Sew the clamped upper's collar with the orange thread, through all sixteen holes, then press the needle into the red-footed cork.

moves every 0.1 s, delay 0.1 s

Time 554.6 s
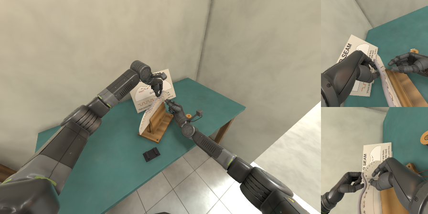C540 R509601388423461550536538585001t515535624i516558625m506544574r490541566l478539560e577602277 L497596396509600498457502410002t515465625i516441626m506456574r490460566l479461559e430572321 E514535

hold
Lt500494500i501506500
Lt500496499i501504499
L499499499i501504498m500500498r500500498l500500499
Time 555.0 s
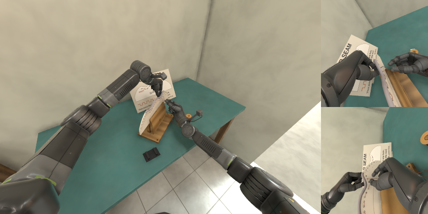C540 R509601388423461550536538585001t515535624i516558625m506544574r490541566l478539560e577602277 L497596396509600498456502410000t515460625i516446626m506456574r490460566l479461559e430572321 E514535

L498499500t500495498i500505498l500500498
R505496499500499498500 L495500501m500500497r500499498
R511493499500498496500 L493500503r500499498l500500498
R515488502500496492500 L490501504i501505499
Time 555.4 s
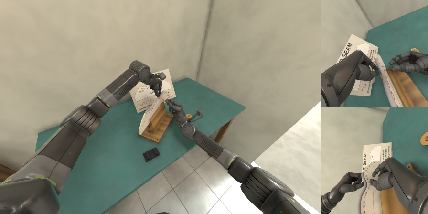C540 R510600388422462549536537586001t515535624i516558625m506544574r490541566l478539560e578602277 L495596396509600498457502410000t515459624i516446626m506456571r490459564l479461558e430572321 E514535

R512484506499493487500 L489501504
R508481508499491483500 L484501505
R504484507498490482500 L478500507
R503488504497490482500 L467500504499500501500
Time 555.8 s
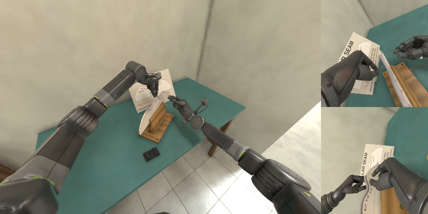C540 R514596390412478541533532589001t515535624i516558625m506544574r490541566l478539560e584595280 L489597399509600498456502410000t515459624i517446626m506456571r490459563l478461557e427572320 E514535

R502491502497491482500e510469511 L456502495497500503500
R502494500496492481500e507474509 L447504487496500505500
R500496499496492481500e503478508 L444505484496499506500
R500497499496493481500 L443505483496499506500
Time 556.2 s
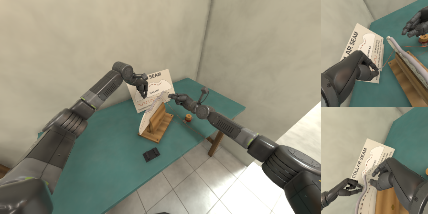C540 R514594391405503530530528591001t515535624i516558625m506544574r490541566l478539560e589582284 L471599397504600494457496410000t515459624i517446626m506456570r490459563l478461557e418572317 E514535

R501497498496493481500 L443505483496498506500e466495484
R501497498495493481500 L443504483496498506500
R501496499494493481500 L443502483497498507500t502496499
R499495500494494482500 L443502482497498508500
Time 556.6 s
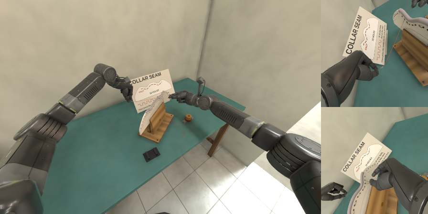C540 R515595391406529520528527592001t515535624i516558625m506544574r490541566l478539560e590573288 L448601390496599489460489409000t515459624i517446626m506456570r490459563l478461557e404571310 E514535

R500493500494496481500 L444501482497498508500
R500493500493497481500 L444501481497498508500
R500493500492499481500 L444500481498498509500
R499495500491500482500 L444499480498498510500
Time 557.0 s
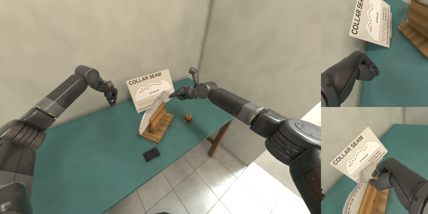C540 R515594391416554511530528591001t515535624i516558625m506544574r490541566l478539560e585562292 L425602383486598485464481409000t516460625i517447626m506456570r490459563l478461557e392569301 E514535

R499496499491502483500 L445498479498498511500
R499497499492502485500 L446497478497498511500
R500498499494503488500 L446496477497498511500
R500498498497502492500 L446495477497498511500
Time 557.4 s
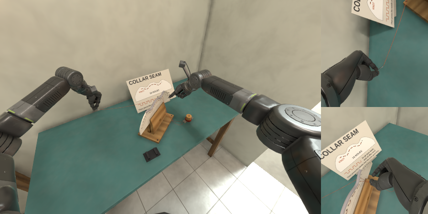C540 R515594391430572505538531587001t515535624i516558625m506544574r490541566l478539560e577553295 L402602375472594482470473409000t516460625i517447626m506456570r490459563l478461557e383566292 E514535

L447494477497498512500
L448494476497499512500
L447493475497499512500
L447492474497498513500
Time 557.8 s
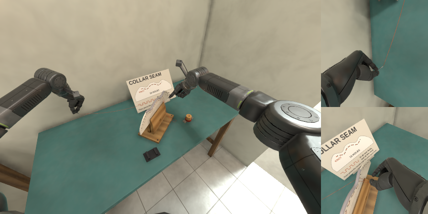C540 R515594391434575505541530586001t515535624i516558625m506544574r490541566l478539560e574551296 L380600366458588477477465409000t516460625i517447626m506456570r490459563l478461557e376561283 E514535

R500499499 L448491474496498513500
L448489474496498513500
L448488473496499513500
L449488473496499514500
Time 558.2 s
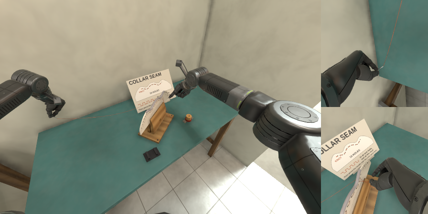C540 R515594391434575505541530586001t515535624i516558625m506544574r490541566l478539560e574551296 L358596356444578472486457411000t516460625i517447626m506456570r490459563l478461557e372555273 E514535

L450487472495499514500
L450486472495498514500
L450485472495498514500
L451485471495498515500
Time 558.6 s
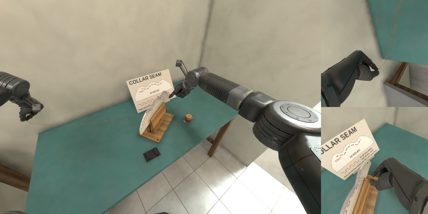C540 R515594391434575505541530586001t515535624i516558625m506544574r490541566l478539560e574551296 L337591345431564466496450413000t516460625i517447626m506456570r490459563l478461557e369549265 E514535

L451484470494498515500e497492485
L452483470494498515500
L452482471493498514500
L453480470493499515500
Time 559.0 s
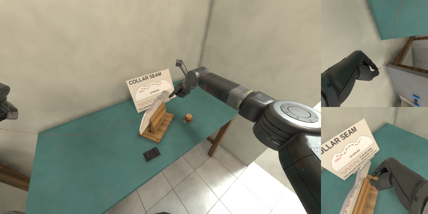C540 R515594391434575505541530586001t515535624i516558625m506544574r490541566l478539560e574551296 L317584333421546459510443418000t516460625i517447626m506456570r490459563l478461557e368545258 E514535

L453479469493499515500
L455477469494499514500
L455476469494498514500
L457476470494498513500
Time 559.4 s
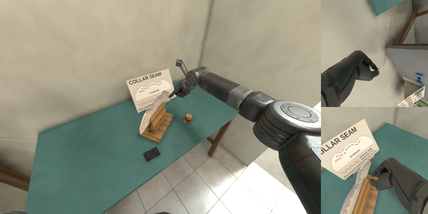C540 R515593391434575505541530586001t515535624i516558625m506544574r490541566l478539560e574551296 L298575321415526454523439424000t516460625i517447626m506456570r490459563l478461557e367541253 E514535

L459476471495498512500
L465478474496499510500
L474482479497499508500
L484488486499500505500t500496499
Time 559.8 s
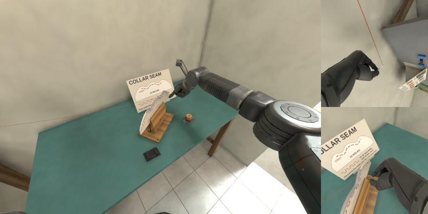C540 R515593391434575505541530586001t515535624i516558625m506544574r490541566l478539560e574551296 L282566310413509451534438429000t516460625i517447626m506456570r490459563l478461557e368537251 E514535

L493494492
L499497497500500501500
hold
hold
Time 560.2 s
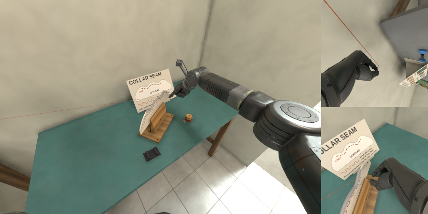C540 R515593391434575505541530586001t515535624i516558625m506544574r490541566l478539560e574551296 L279564308413506450536439429000t515460625i517447626m506456570r490459563l478461557e368536250 E514535

hold
hold
L501499500
hold
hold
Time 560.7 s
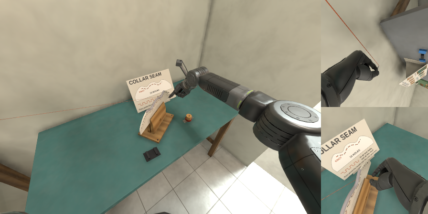C540 R515593391434575505541530586001t515535624i516558625m506544574r490541566l478539560e574551296 L279564308413506450536439430000t515460625i517447626m506456570r490459563l478461557e368537250 E514535

L501498499
hold
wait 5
L498498498
L496497497
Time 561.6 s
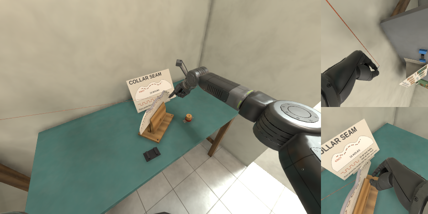C540 R515593391434575505541530586001t515535624i516558625m506544574r490541566l478539560e574551296 L279564308413506450536439430000t515460625i517447626m506456570r490459563l478461557e368537250 E514535

hold
L501499499
L510501504502499497500
L520504511505497495500
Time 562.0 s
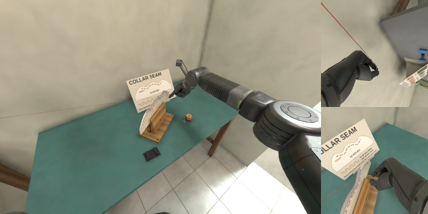C540 R515593391434575505541530586001t515535624i516558625m506544574r490541566l478539560e574551296 L278564308413506450536439430000t515460625i517447626m506456570r490459563l478461557e368537250 E514535

L533508519508495492500
L541512525510494489500
L547514529511494487500
L548515529511495487500
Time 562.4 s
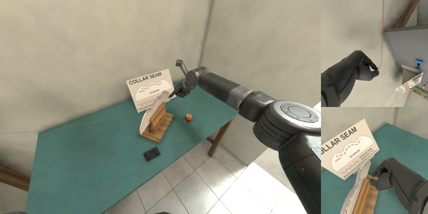C540 R515593391434575505541530586001t515535624i516558625m506544574r490541566l478539560e574551296 L289568315418520447534442426000t515460625i517447626m506456570r490459563l478461557e368539253 E514535

L548515529511495487500
L548514529511494486500
L549514530512494486500
L548514530511495486500
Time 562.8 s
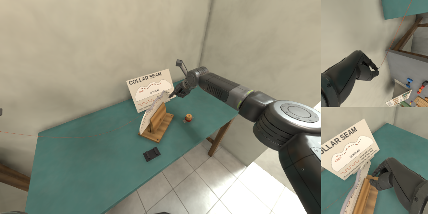C540 R515593391434575505541530586001t515535624i516558625m506544574r490541566l478539560e574551296 L308575327427543446529448420000t515460625i517447626m506456570r490459563l478461557e368545260 E514535

L548514530511495486500
L548513529511494485500
L548512529510494485500
L548511529510494485500
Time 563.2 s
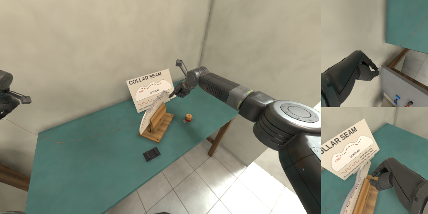C540 R515594391434575505541530586001t515535624i516558625m506544574r490541566l478539560e574551296 L328582339442564449526456414000t515460625i517447626m506456570r490459563l478461557e370551268 E514535

L549511529509494485500e509511523
L548511528509493484500e510509523
L549510528508493484500e512511524
L549510527508493483500
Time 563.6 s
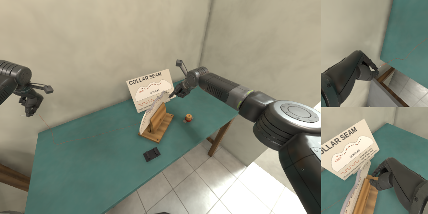C540 R515594391434575505541530586001t515535624i516558625m506544574r490541566l478539560e574551296 L348588352462580454525461411000t515460625i517447626m506456570r490459563l478461557e373556277 E514535

L550509526507493482500
L550508525506492482500
L550507524505492482500
L549506523504492482500
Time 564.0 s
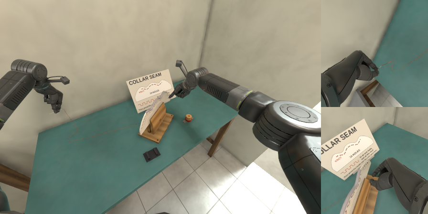C540 R515594391434575505541530586001t515535624i516558625m506544574r490541566l478539560e574551296 L368593363487591460525464410000t515460625i517447626m506456570r490459563l478461557e378561286 E514535

L548506521504493481500
L548506520503493481500
L546505517502493481500
L545504516501493480500
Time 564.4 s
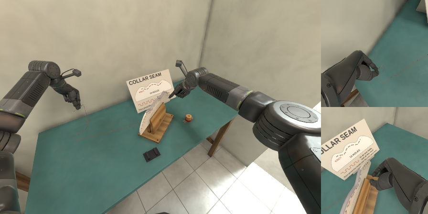C540 R515594391434575505541530586001t515535624i516558625m506544574r490541566l478539560e574551296 L389596373515592465524462411000t515460625i517447626m506456570r490459563l478461557e384566293 E514535

L543503515500493480500
L543502514500494480500
L542502513499494481500e513508512
L540501512499494481500
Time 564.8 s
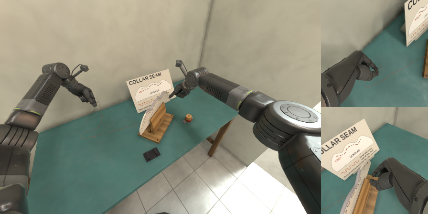C540 R515594391434575505541530586001t515535624i516558625m506544574r490541566l478539560e574551296 L407598380542584467521456413000t515460625i517447626m506456570r490459563l478461557e390570299 E514535

L539501511498495480500
L539500511498495480500
L538500510498495480500
L538499510498495480500
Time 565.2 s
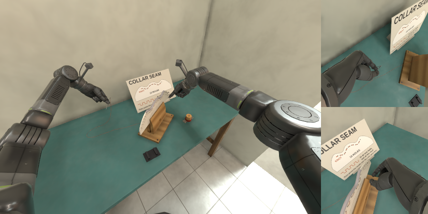C541 R515593391434575505541530586001t515535624i516558625m506544574r490541566l478539560e574551296 L424598385566569469515448416000t515460625i517447626m506456570r490459563l478461557e395573302 E514535

L537499509498496480500
L537500509498496480500
L535499509498496480500
L534499509498496480500
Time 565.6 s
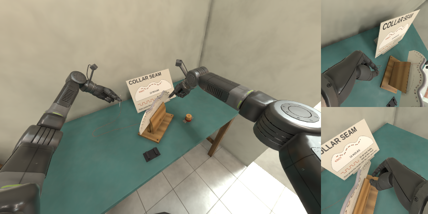C541 R515594391434575505541530586001t515535624i516558625m506544574r490541566l478539560e574551296 L439597389584547472504443418000t515460625i517447626m506456570r490459563l478461557e401579305 E514535

L534498509498496480500
L534499508498496480500
L533499508497495480500
L533499508497495480500
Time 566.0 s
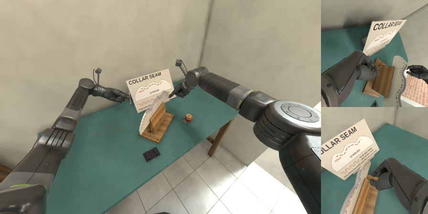C541 R515594391434575505541530586001t515535624i516558625m506544574r490541566l478539560e574551296 L453597393595521476493441420000t515460625i517447626m506456570r490459563l478461557e408586307 E514535

L532498507498495480500
L531498507498496480500
L530498507498495480500
L530498507497495480500
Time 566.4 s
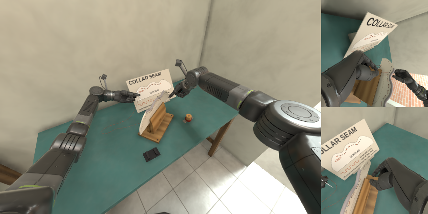C541 R515594391434575505541530586001t515535624i516558625m506544574r490541566l478539560e574551296 L465595397598494481481442421000t515460625i517447626m506456570r490459563l478461557e416593307 E514535

L529498506497495480500
L528497505497495481500
L528498505497494481500
L527497504496494481500
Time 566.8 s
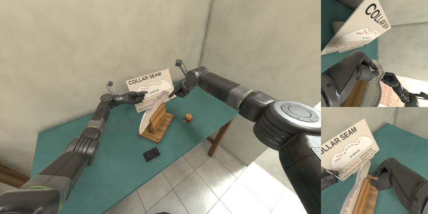C541 R515594391434575505541530586001t515535624i516558625m506544574r490541566l478539560e573551296 L476594401594467489471445422000t515460625i517447626m506456570r490459563l478461557e426599307 E514535

L525497504496494482500
L521497503497495485500
L516497501498496489500
L511498500498497492500
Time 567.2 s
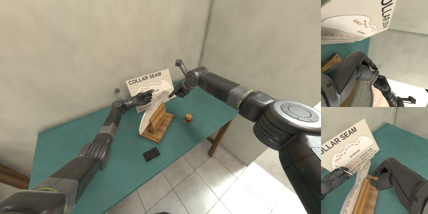C541 R515594391434575505541530586001t515535624i516558625m506544574r490541566l478539560e573551296 L485593403583445498464449422000t515460625i517447626m506456570r490459563l478461557e437605305 E514535

L506498499
L503498499
hold
L501498499500500500500
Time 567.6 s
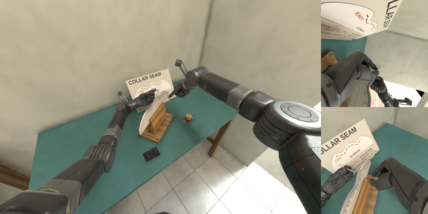C541 R514593391434575505541530586001t515535624i516558625m506544574r490541566l478539560e573551296 L488593404579439501462451422000t515460625i517447626m506456570r490459563l478461557e440606304 E514535

hold
hold
hold
L501498497
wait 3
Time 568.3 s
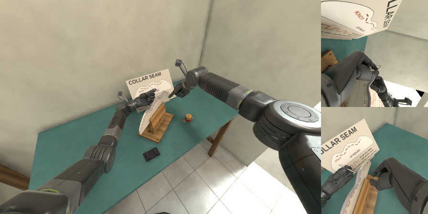C541 R514594391434575505541530586001t515535624i516558625m506544574r490541566l478539560e573551296 L488592404579439501462450422000t515460625i517447626m506456570r490459563l478461557e440607304 E514535

hold
hold
hold
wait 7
L503499498499501499500
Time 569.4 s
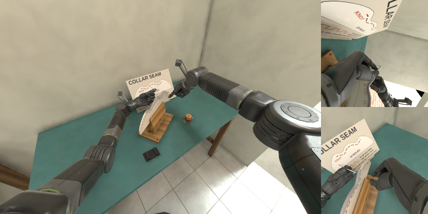C541 R514594391434575505541530586001t515535624i516558625m506544574r490541566l478539560e573551296 L488592404579439501462450422000t515460625i517447626m506456570r490459563l478461557e440607304 E514535

L506500497498501497500
L508501497498502497500
L507501497499501497500
L505499497e501498501
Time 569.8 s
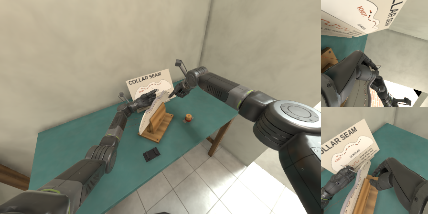C541 R514594391434575505541530586001t515535624i516558625m506544574r490541566l478539560e573551296 L490593403577436501459450424000t515460625i517447626m506456570r490459563l478461556e441607304 E514535

L505500496
L504499496
L505500495500501501500
L503500496502503504500
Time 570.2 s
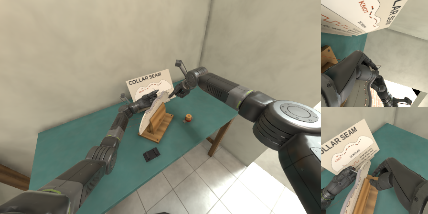C540 R514594391434575505541530586001t515535624i516558625m506544574r490541566l478539560e573551296 L492594402576435501459450424000t515460625i517447626m506456570r490459563l478461556e442607304 E514535

L500502497504505507500
L498501498505506509500
L498501498505506510500
L499500498506507511500
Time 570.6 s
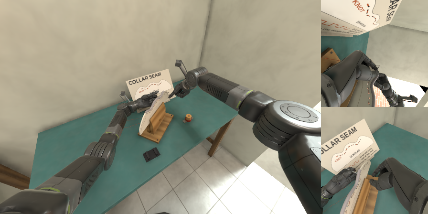C540 R514594391434575505541530586001t515535624i516558625m506544574r490541566l478539560e573551296 L492595401582443493458450424000t515460625i517447626m506456570r490459563l478461556e440604306 E514535

L500499498506507511500
L501498498506506510500
L502499497505506510500
L503498497504505508500
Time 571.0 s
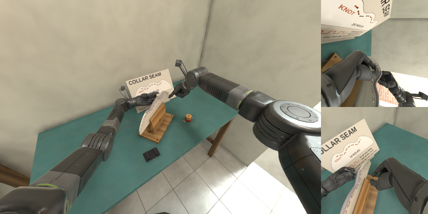C540 R515594391434575505541530586001t515535624i516558625m506544574r490541566l478539560e573551296 L492596401588456481459450424000t515460625i517447626m506456570r490459563l478461556e439597311 E514535

L502497498503504506500
hold
L501498498501501502500
hold
